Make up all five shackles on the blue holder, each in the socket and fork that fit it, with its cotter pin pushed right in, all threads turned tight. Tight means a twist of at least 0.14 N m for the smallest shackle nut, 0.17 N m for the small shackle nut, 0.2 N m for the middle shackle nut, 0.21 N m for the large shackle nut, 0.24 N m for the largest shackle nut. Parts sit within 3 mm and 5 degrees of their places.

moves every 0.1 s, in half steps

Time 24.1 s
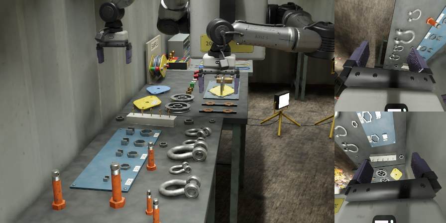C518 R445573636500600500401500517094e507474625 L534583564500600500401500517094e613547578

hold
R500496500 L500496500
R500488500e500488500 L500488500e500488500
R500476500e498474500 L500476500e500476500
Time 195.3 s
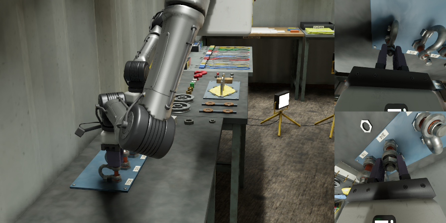C518 R468622612500600500429500430032e492545683 L455631540500600500527500596018e481576463

R500500502500620500500 L500500500500618500500
R502500502502618500500e533528497 L500500500500618500500
R502500502502618500500 L500500500500620500500
R502500502500620498500 L500500502500620500500
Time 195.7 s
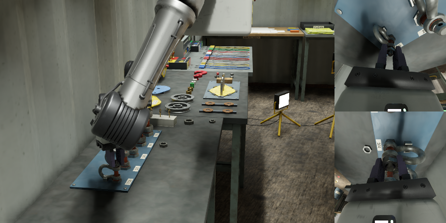C518 R467622612500600500400500509032e500552683 L454631540500600500591500541018e469569461

R502500502500620498500 L500500502500620500500
R502500500500620498500 L500500502500620500500
R502500500502620498500 L500500502500620500500
R502500500502618498500 L500500502500618500500e445460511
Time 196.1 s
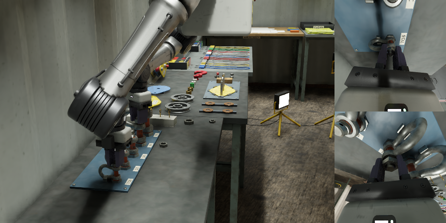C518 R467622612500600500444500583032e509559680 L454631540501600500590500456018e458562462

R502500500500618500500e536528483 L500500500500618500500
R502500500500620500500 L500500500500620500500
R502500500500620500500 L500500502500620500500
R502500500500620500500 L500500502500620500500
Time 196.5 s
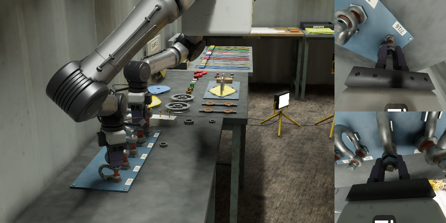C518 R467622612500600500527500596032e518565676 L454631540500600500524499403018e447553465

R502500498500620500500 L500500502500620500500
R502500498500620500500e542534464 L500500500502618500500
R502500498500618500500 L500500500502618500500
R500500498500618500500 L500500502500620500500
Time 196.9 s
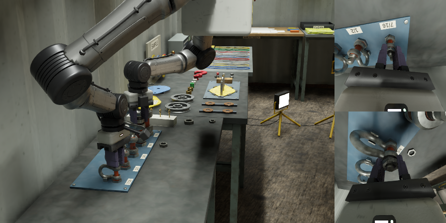C518 R467622612499600500591500541032e527572668 L454631540500600500442500419018e438545471

R500500498500616500500 L500500502500616500500
R500500498500602500500e539530449 L500500500500602500500
R500500498500580500513 L500500500500580500511
R500500498500546500500 L500500500500548500500
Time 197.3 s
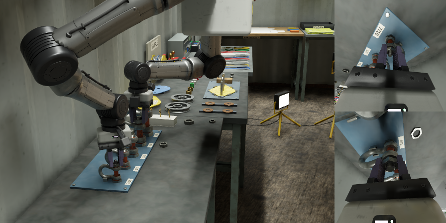C518 R467623612500600500595500469032e536579657 L454631540500600500402500480018e431537478

R500500498500518500500
hold
hold
R500500498500498500500
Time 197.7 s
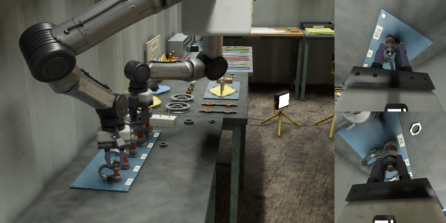C518 R467623612500600500592500461032e537580656 L454631540500600500401500487029e430536479

hold
hold
hold
hold
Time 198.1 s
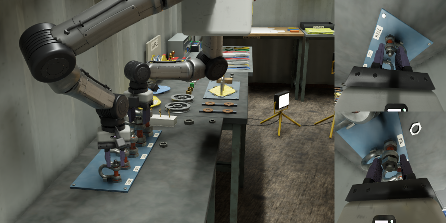C518 R468623612500600500592500462045e536580656 L454631540500600500401500487029e430536479

R500500500500464500500 L500498502500464500500
R500500500500426500500 L500496502500426500500
R500498502500400500500e457466559 L502496500500400500500
R500498500500386500500 L500498498500388500500
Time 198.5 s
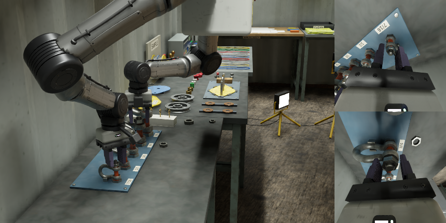C518 R467622612500600500599500517045e531576663 L455631540500600500423500437029e434541474

R500500502500382500500 L500500500500382502500
R500500500500382500500 L500502500500380502500
R500500500500382500500 L502500500500380500500
R500500500500380498500e451462539 L498500500500380500500
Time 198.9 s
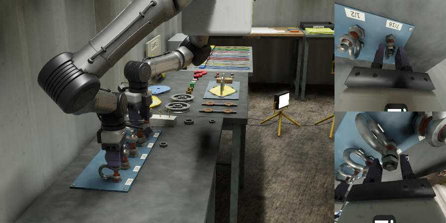C518 R468623612499600500551500586045e522568673 L455631540500600500499500400029e443550467

R500500500500380498500 L500500500500380500500
R500498502500382500500 L500500500500382500500
R500500500498382500500 L502500498500382500500
R500500500498380498500 L500500500500380500500e543534488
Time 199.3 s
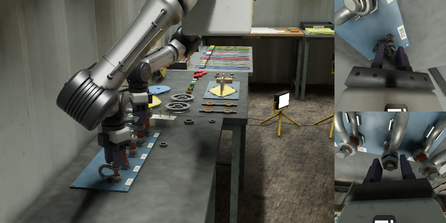C518 R468622612500600500477500597045e512561679 L455631540501600500568499427029e453558463

R500500500500380500500 L500500502500380500500
R500498500500380500500 L500500500500382502500
R500498500500382500500e456466514 L502500500500382500500
R500500500500382500500 L500500502500380500500
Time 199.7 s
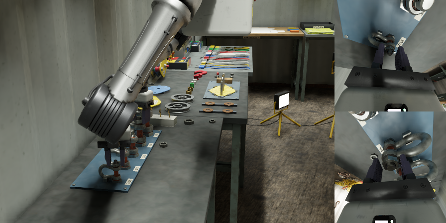C518 R468622612500600500411500545045e504554682 L455631540501600500600499506029e464566461

R500500500500380500500 L498500502500380500500
R500500500500380500500 L502500500500382500500
R498498500500382500500 L500500498500382500500
R500500500500382500500 L500500500500382500500e557530512
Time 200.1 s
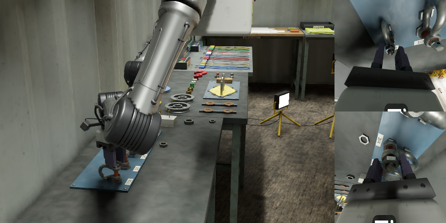C518 R467622612500600500408500460045e496548683 L454630540500600501560499580029e476573462

R500500500500380500500 L502500502500382500500
R500500500500380500500 L500500500498380502500
R500498500500382500500e454464495 L500500500498380500500
R500498500500380500500 L500500500500380500500
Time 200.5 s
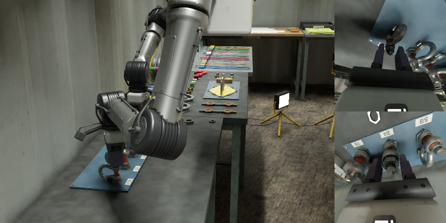C518 R468622612500600500482500402045e487541683 L454630540500600500466500594029e490580467

R498498500500380500500 L498500502500382502500
R500500500500380500500 L502500500500382502500e570526545
R500500500500382500500 L502500500500382500500
R500500500500384500500 L500500500500384500500
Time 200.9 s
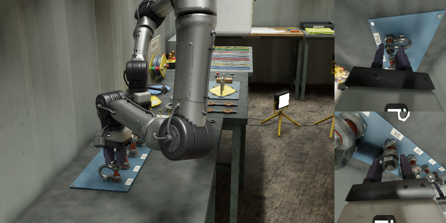C518 R467622612500600500555500417045e477533681 L454630540500600500411500545029e505586476

R502500500500398500500 L500502500500398500500e562514558
R500500500500418500460 L500504502500418502471
R498500500500454498460 L498502500498454502500
R500500500500484498460
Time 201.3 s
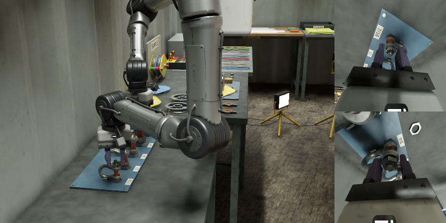C518 R468622612500600500593500462045e470527677 L455631540500600500401500487029e516588486

L498500500500498500500
R500500498500500500460
R500500500500502500466
hold
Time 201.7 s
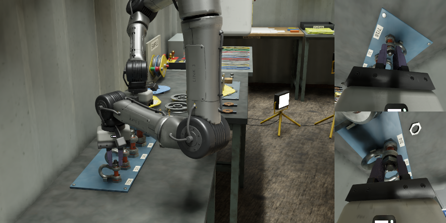C518 R467622612500600500592500462032e470527677 L454631540500600500401500486018e516588486

hold
R500500500500536500500 L500500500500538500500
R500500500502574500500 L500500500500576500500e451490449
R500500500502600500500 L500500500500600500500
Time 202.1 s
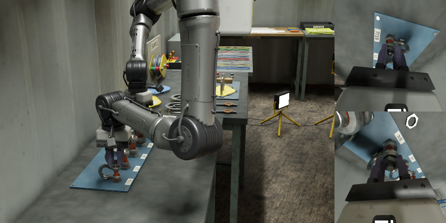C518 R467622612500600500574500433032e473530679 L454631540500600500402500522018e511587482

R500500500500612500500 L500500500500612500500
R500500500500618500500 L500500500500618500500e422476441
R500500500502620500500 L500500500500620500500
R500500500502620500500 L500500500500620500500
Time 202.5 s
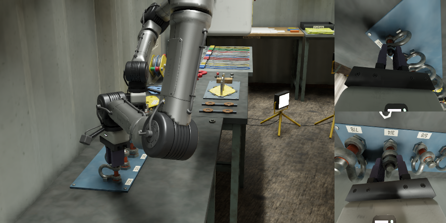C518 R467622612500600500508500400032e483538682 L454631540499600500443500582018e496582470

R500500500500620500500 L500500502500620498500
R500500502500620500500 L500500502500620498500
R500500502500620500500 L500500502500620500500e428466475
R500500502500618500500 L500500500502618500500
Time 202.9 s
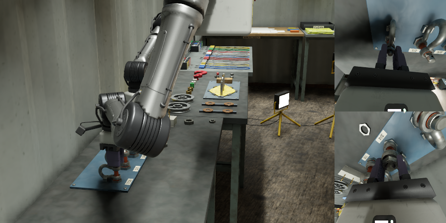C518 R467622612500600500421500438032e493545683 L455631540500600500538500593018e481576463

R502500502500618500500 L500500500500618500500
R502500500500620498500e534528495 L500500502500618500500
R502500500500620498500 L500500502500620500500
R502500500500618498500 L500500502500620500500
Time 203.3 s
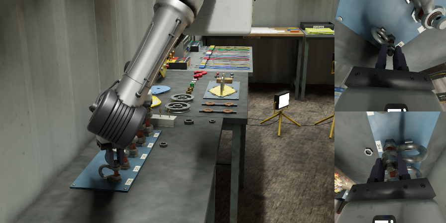C518 R467623612500600500401500510032e501552683 L454631540500600500591500541018e468569461

R502500500500618498500 L500500502500618500500
R502500500500618498500 L500500502500618500500
R502500500500620498500 L500500502500620500500
R502500500500620500500e536528485 L500500502500620500500e445460511
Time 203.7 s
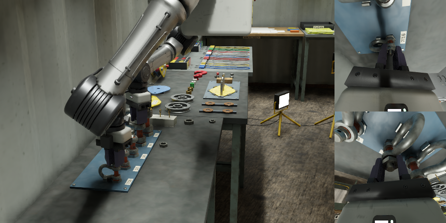C518 R467623612500600500453500588032e509559680 L454631540501600500585499447018e457561462

R502500500500620500500 L500500502500620500500
R502500500500618500500 L500500500500618500500
R502500500500618500500 L502500500502618500500
R502500500500620500500 L502500500500620500500
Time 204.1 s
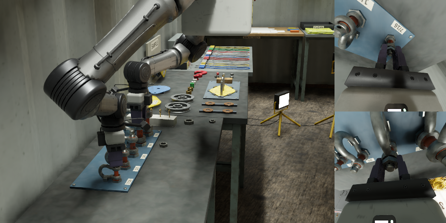C518 R467623612499600500527500596032e518565676 L454631540500600500525500403018e447553465

R502500500500620500500e541532470 L500500502500620500500
R502500498500620500500 L500500502500620500500
R502500498500618500500 L500500500500618500500
R500500498500618500500 L500500500500618500500
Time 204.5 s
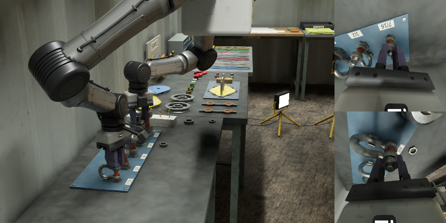C518 R467623612500600500595500531032e527573668 L454631540500600500433500426018e438545471

R500500498500616500500e545534448 L500500500500616500500
R500500500500602500500 L500500500500602500500
R500500500500582500513 L500500500500582500511
R500500500500546500500 L500500500500546500500
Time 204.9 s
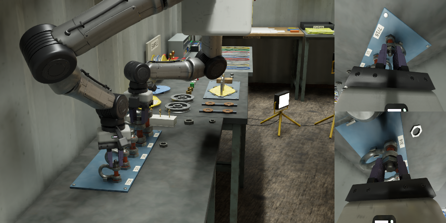C518 R467623612500600500593500464032e536579657 L454631540500600500401500485018e430537479

R500500500500516500500 L500500500500516502500
hold
hold
hold
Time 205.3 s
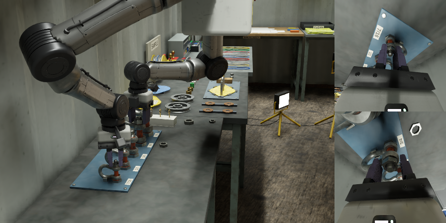C518 R468623612500600500592500462045e537580656 L454631540500600500401500487018e430536480

hold
L500500500500500500500
hold
hold
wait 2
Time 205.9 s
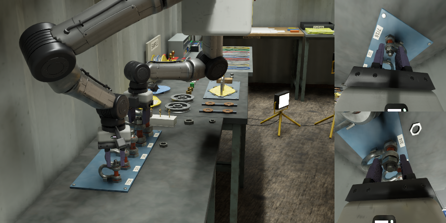C518 R467623612500600500592500462045e536580656 L454631540500600500401500487029e430536480

R500500498500464500500 L500498500500466500500
R500500498500426500500e468476547 L500496500500428500500
R500498502500400500500 L500498500500402500500
R500498502500388500500 L500500502500392500500
